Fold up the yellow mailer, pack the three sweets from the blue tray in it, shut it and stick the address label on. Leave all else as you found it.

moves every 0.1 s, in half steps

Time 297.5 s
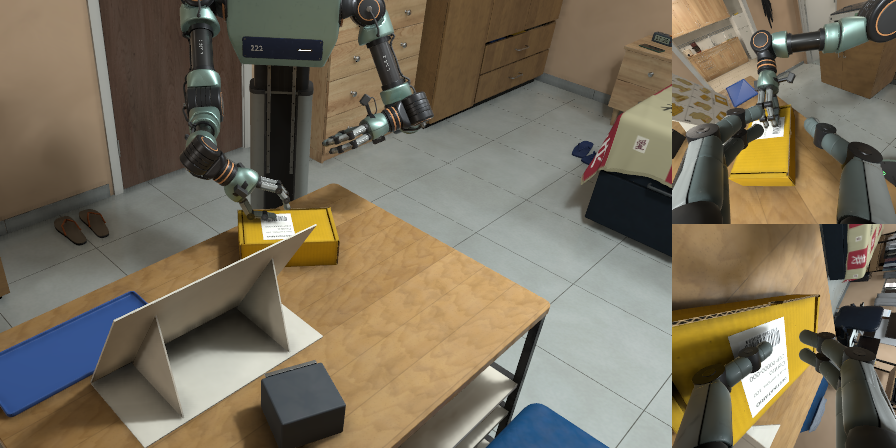C533 R479710586575565511564424511030t500478644i512525647m488525647e424676657 L509676612411532469480533592045t500531645i512469647m488469647e563693701

R502478508t500470503
R492456514t500472502 L500498500
R476438518
R464426525t500494500
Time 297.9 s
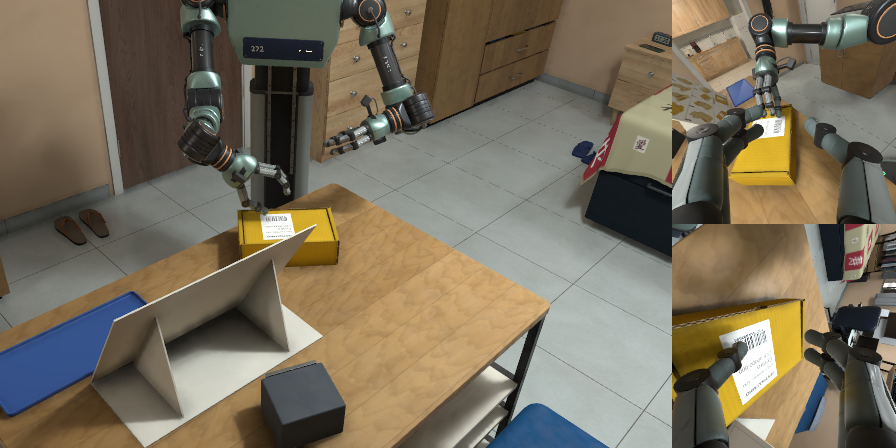C533 R476699588575565512564424510064t500449647i512531647m488530647e423678659 L509676611411532469480533592045t500531645i512469647m488469647e563693701

R458420531t500513500
R455422535t500518499
R454424533t500516499
R464442525t500509499
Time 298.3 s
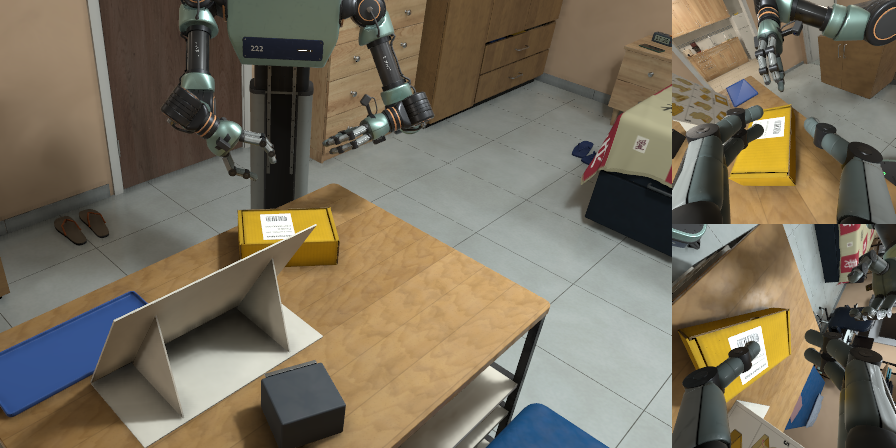C533 R467683595575565512564424510048t500466646i512531647m488531647e418680660 L509676612411532469480533592045t500531645i512469647m488469647e563693701

R482472513
R496492505
hold
hold
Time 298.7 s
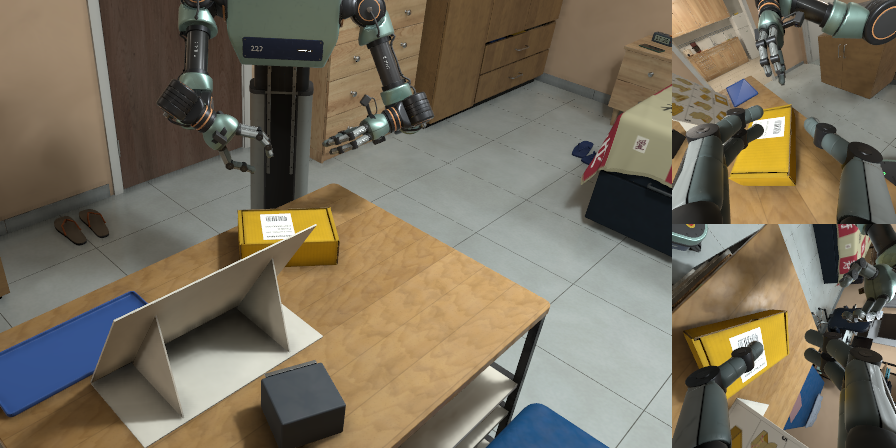C533 R466681595576564513564423510046t500468646i512531647m488531647e416679659 L509676611411532469480533592045t500531645i512469647m488469647e563693701

hold
hold
hold
hold
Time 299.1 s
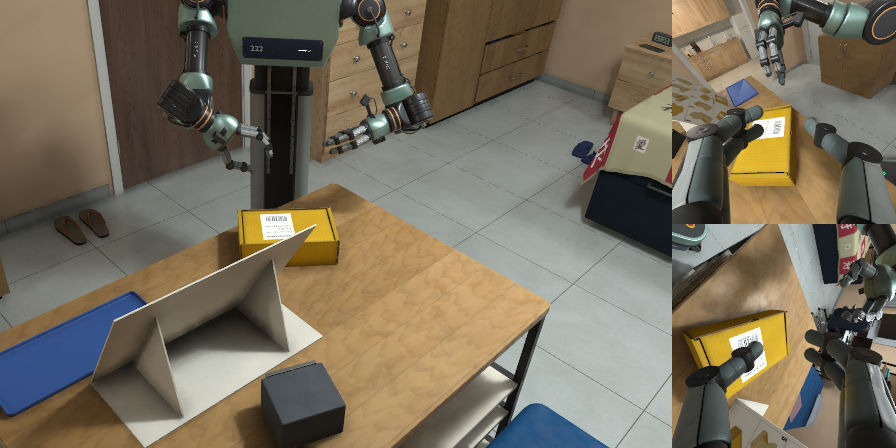C533 R466681595576564513563423510045t500468646i512531647m488531647e416679659 L509676611411532469480533592045t500531645i512469647m488469647e563693701

hold
hold
hold
hold
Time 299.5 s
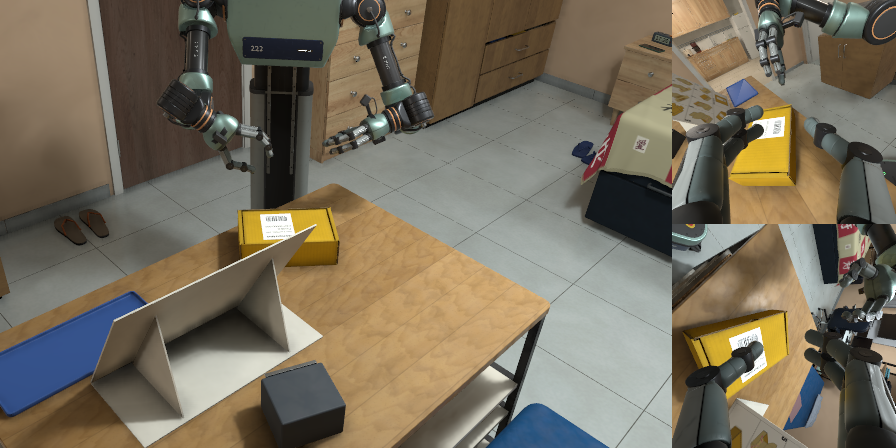C533 R466681595576564513564423510045t500468646i512531647m488531647e416679659 L509676611411532469480533592045t500531645i512469647m488469647e563693701

done
